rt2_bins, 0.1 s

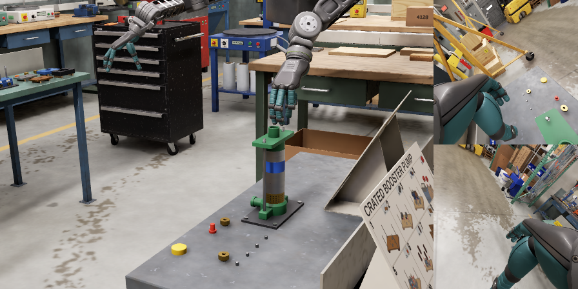R 612 -174 290, 0 0 -100, 100 0 0, 96, tips 15 -12 123, 21 106 124, 4 106 125, -13 107 122. L 299 729 301, -1 0 -100, -66 -76 0, 51, tips 15 -14 124, 24 -80 125, 6 -80 126, -10 -40 66. Base. Camera 768 2034 663, -21 -93 -30, -97 23 -2

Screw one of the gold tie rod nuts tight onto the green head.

0 128 128 128 128 128 128 0 128 128 128 128 128 128 128 128 128 128 128 128 142 129 124 128 127 139 116 128 128 128 128 128 128 128 128 128 128 128 128 128 128 128
